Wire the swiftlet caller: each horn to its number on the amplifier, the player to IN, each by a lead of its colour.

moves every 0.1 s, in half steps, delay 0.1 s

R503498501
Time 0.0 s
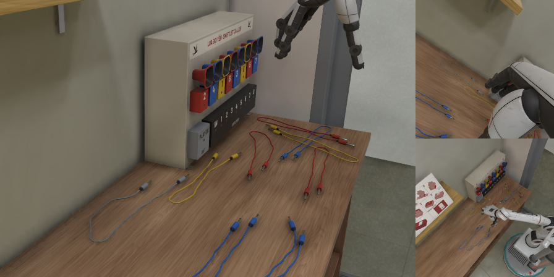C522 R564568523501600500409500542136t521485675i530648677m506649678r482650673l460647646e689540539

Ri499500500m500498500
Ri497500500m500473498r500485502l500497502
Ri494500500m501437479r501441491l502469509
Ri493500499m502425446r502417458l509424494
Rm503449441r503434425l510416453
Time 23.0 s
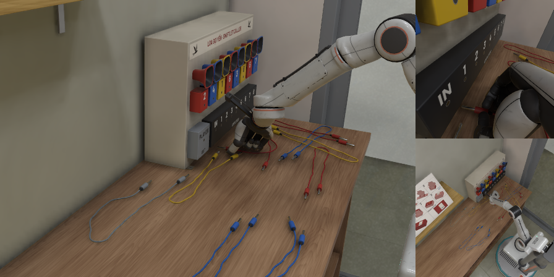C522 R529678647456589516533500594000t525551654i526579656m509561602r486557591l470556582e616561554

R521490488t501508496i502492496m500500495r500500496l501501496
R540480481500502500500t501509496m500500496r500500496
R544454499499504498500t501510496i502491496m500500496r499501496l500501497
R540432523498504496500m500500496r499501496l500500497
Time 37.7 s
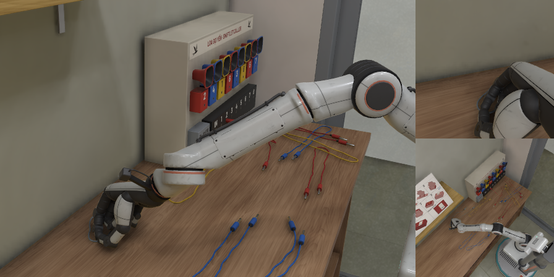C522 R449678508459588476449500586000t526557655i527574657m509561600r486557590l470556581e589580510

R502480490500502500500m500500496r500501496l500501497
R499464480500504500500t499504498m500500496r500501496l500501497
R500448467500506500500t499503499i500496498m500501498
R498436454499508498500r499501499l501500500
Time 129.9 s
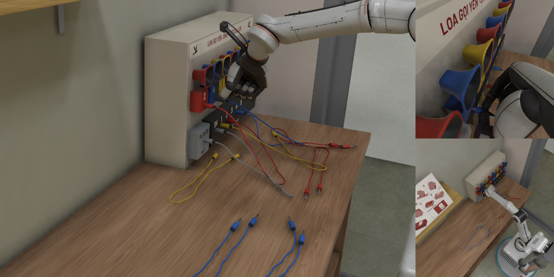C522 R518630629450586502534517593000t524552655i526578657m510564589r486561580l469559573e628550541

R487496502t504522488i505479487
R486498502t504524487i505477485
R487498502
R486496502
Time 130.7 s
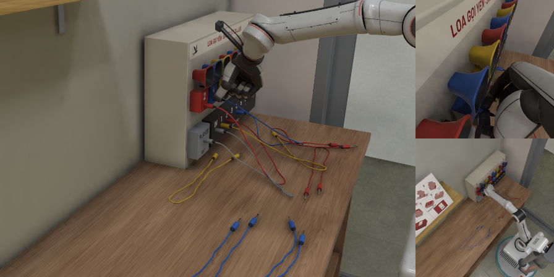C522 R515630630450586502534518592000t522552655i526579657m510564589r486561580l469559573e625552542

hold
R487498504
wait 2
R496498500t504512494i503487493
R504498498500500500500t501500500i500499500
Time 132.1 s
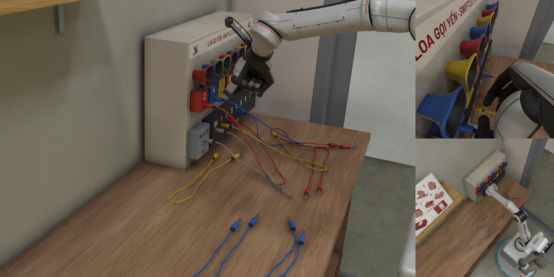C522 R528628639452587513549514586012t522543654i525589657m509563596r486558586l469556578e630550542

R570536558505528496500m500500503r500500503l501500502
R569540556505528496500m500500503
R564544556505528496500m500500503r500500503l500500502
R562546557505528496500r500500503l500500502
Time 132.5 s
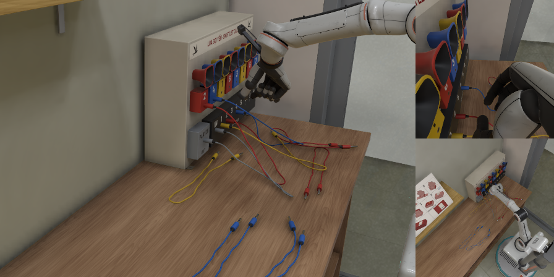C522 R543636653458587525566511575012t524543654i525590657m509562602r486558590l469556581e628552547

R562550555504528494500m500500503l500500502
R563552552504530494500r500499502l501500502
R559554549504530494500r500499502
R557556550504530494500l501499501
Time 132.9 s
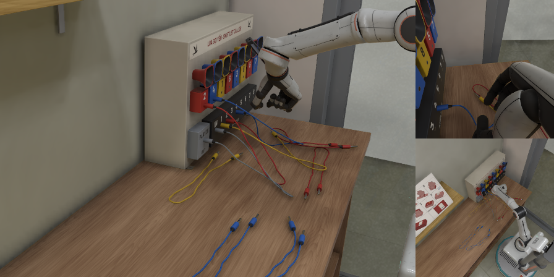C522 R557648666467588535580506559012t524543654i525590657m509562605r486558593l470556583e624557555

R550560545504528494500
R545562538504528494500
R530556526504524494500
R518544514503516496500
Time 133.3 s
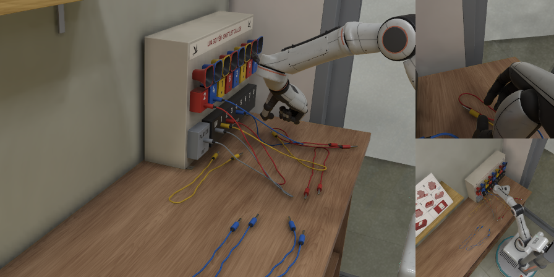C522 R568661676479588542591502541012t524543654i525590657m509562605r486557594l470555584e618566564

R509522505502508499500
hold
R501498497
hold
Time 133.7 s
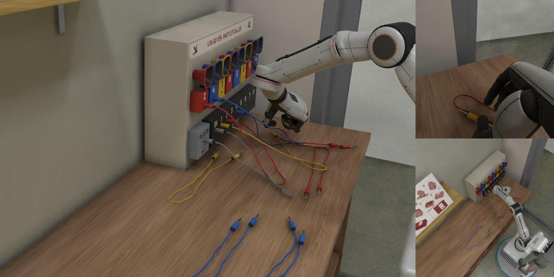C522 R569666677482588544593501536012t524543654i525590657m509562605r486557594l470555584e617568565

hold
hold
R496508506499506498500
R494520516499512498500
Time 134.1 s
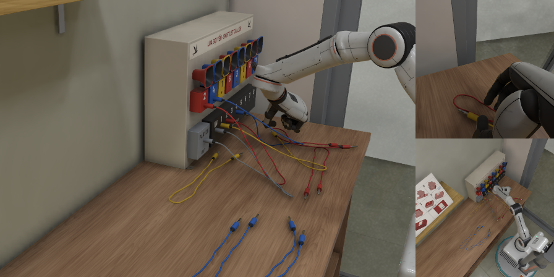C522 R569666677483588544594500535012t524543654i525590657m509562605r486557594l470555584e616570566

R492532520500514500500
R495536518500514500500
R497532512500510500500
R498526505
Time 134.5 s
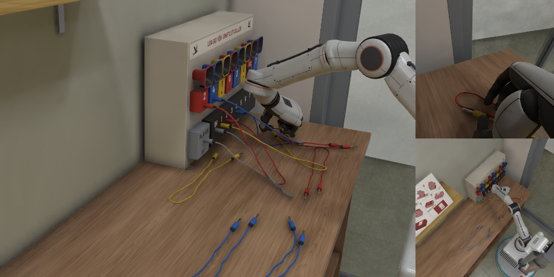C522 R568673681489589545597500526012t524543654i525590657m509562605r486557594l470555584e611579572

R495514498
R488506494
R486502493
R488506494
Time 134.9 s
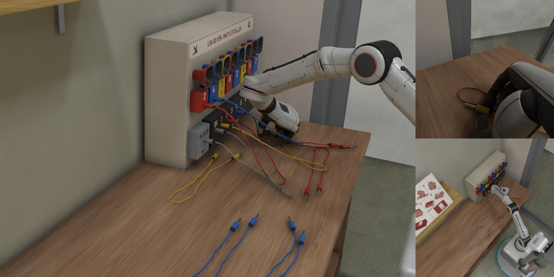C522 R566677681489589545597500525012t524543654i525590657m509562605r486557594l470555584e609582572

R494504496
hold
hold
Ri500499499
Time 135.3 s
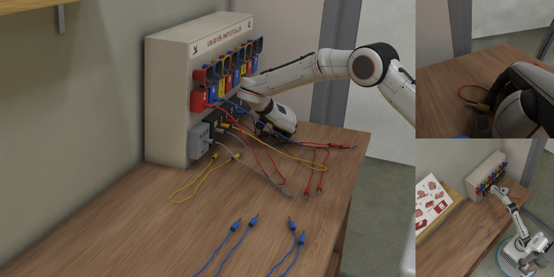C522 R565677681489588545597500525012t524543654i525590657m509562605r486557594l470555584e609582572

Rt500503500i500497499
Rt500505500i500495500
R500496500
Rt500503500i500495500
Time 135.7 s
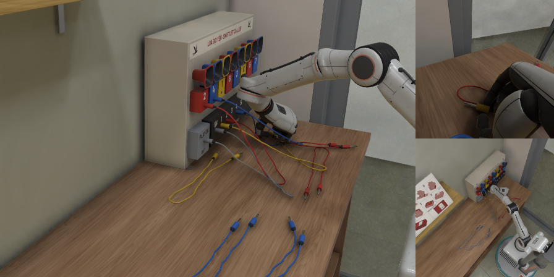C522 R565677681489589545597500525006t524547654i525586657m509562605r486557594l470555584e609582572

Ri501495500
R502498499503500501500t500502500i501495500
Rt500503500i501495500
Rt500503500i500495500
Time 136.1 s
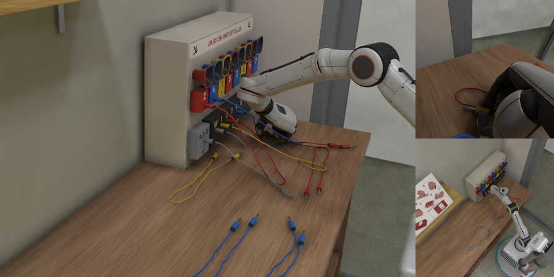C522 R565677681488588546597500525000t524550655i526581657m509562605r486557594l470555584e609582572

Rt500499500i500498500
Rt500502499i500496498m500500499r500500499
Rt501506497i501494496m500500496r500500496l500501497
Rt501509497i501492496m500499495l501500496
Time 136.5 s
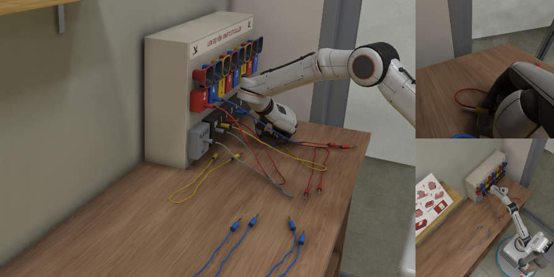C522 R565677681488588546597500525000t524550654i526579657m509562604r486557592l470556583e609582572

Rt501508497m500500495r500500496l501501496
Rm500500495r500500496l501501496
Rm500500496r500500496
Rt501508497m500500496r499501496l500501497
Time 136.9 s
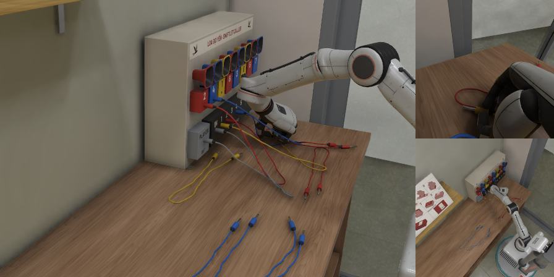C522 R565677681488588546597500525000t525551655i526578656m509562597r486557587l470557578e609582572

R504490500m500500496r499501496l500501497
R509480500m500500496r500501496l500501497
R512472501i502492496m500500496r500501496l500501497
R512472501
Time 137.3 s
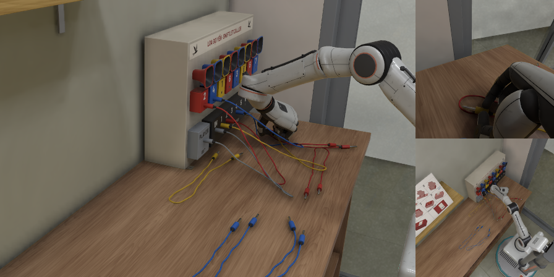C522 R566674681488588546597500525000t525551655i526578657m509562592r486558582l469558574e610580572

R512472501m500502498r499502498l500501498
R512474501
R509484500
Rm500500499r500502499
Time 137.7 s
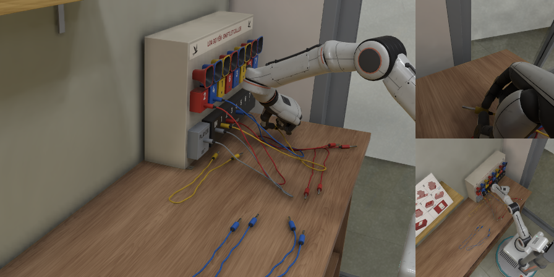C522 R568669682488588546597500525000t525551655i527578657m509564590r486560580l469559572e612577571

R502498499
hold
hold
hold
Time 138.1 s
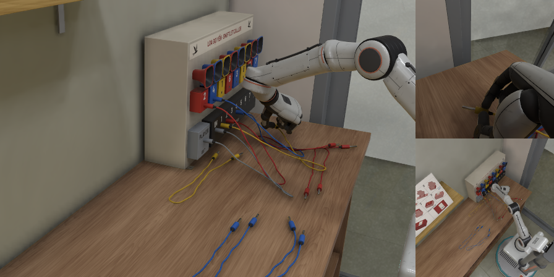C522 R568669682488588546597500525000t525551655i527578657m509564589r486561579l469559572e612577571

R501478497498494501500t501509496i501491496
R497454495499486503500t501512494i501489494
R491434482498478505500
R482428467495472504500t501513494i502488493
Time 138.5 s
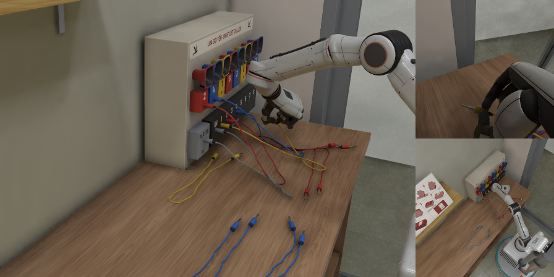C522 R567661680482588543594502535000t525551655i526578657m509564589r486561579l469559572e616570567

R473428453495470504500
R466434443494468505500
R464438438494468505500
R465442435494468505500
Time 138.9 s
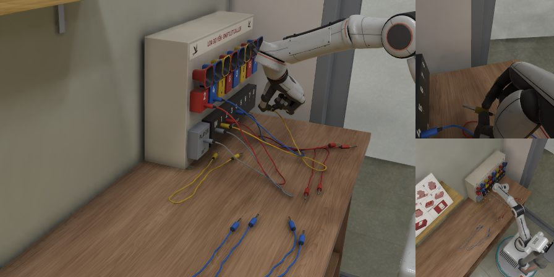C522 R559647668470589534583507556000t524551655i526578657m509564589r486561579l469559572e624558556

R461446432494468505500
R459450433494470505500
R457454432493468503500
R453456434493468503500
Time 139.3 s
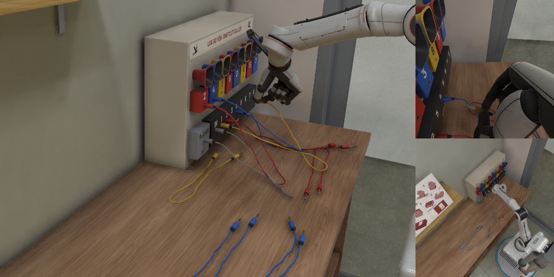C522 R549636653460589522567512573000t524551655i526578657m509564589r486561579l469559572e631550546

R449462440493468503500
R445470451493470503500
R450482469495476503500
R459494489496484502500
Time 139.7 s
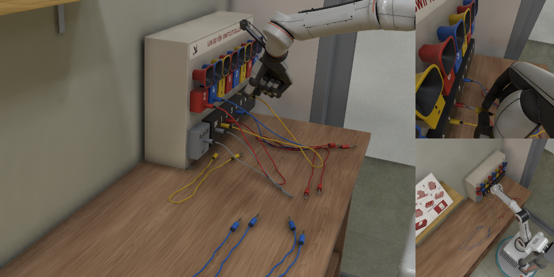C522 R537630642456589509550516585000t524551655i526578657m509564589r486561579l469559572e633549542

R477500498496492502500
Rt501511495i502489494
Rt501509496i502490495
Rt500506498i501493497
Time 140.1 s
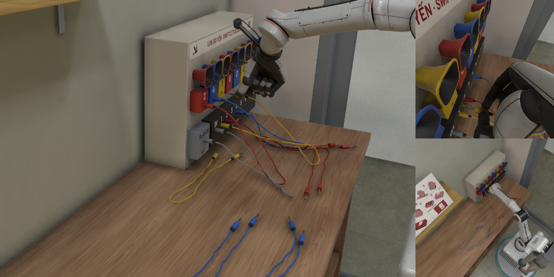C522 R534630641455589506547517587000t524551655i526578657m509564589r486561579l469559572e631549543

R500498500500498500500
R494498505500494500500
R487498511500490500500t501506497
R485500510499490498500
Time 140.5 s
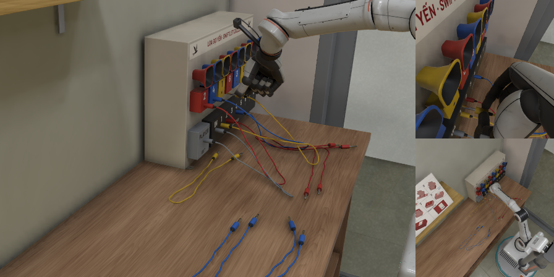C522 R532630642455589504543518589000t524551655i526578657m509564589r486561579l469559572e630550544

R484500508499494498500
R484496508
R487498506
R492498502501500502500
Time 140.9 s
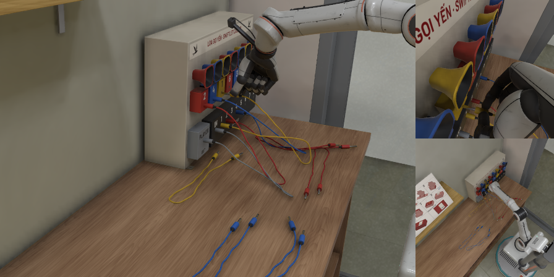C522 R528631644456590502541518590000t524551655i526578657m509564589r486561579l469559572e627552547

hold
hold
hold
R501498502501498502500t501509496i502491495m500500501r500500501l501500501
